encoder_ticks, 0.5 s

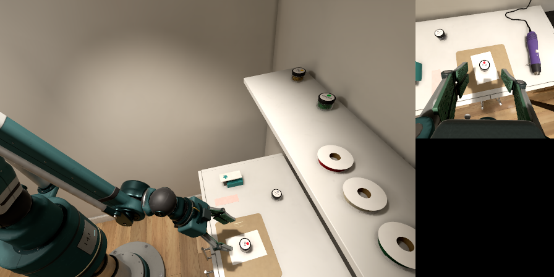R joints 13 27 157 0 54 -1, 771 -167 152, 57 -12 -81, -21 -98 0, 91. Torso joints 228. Camera 756 -481 963, 2 72 -69, 98 -16 -13
2194,2359,3839,2053,2665,2040,91,228

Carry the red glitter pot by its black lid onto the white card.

2194,2348,3837,2053,2658,2040,91,228
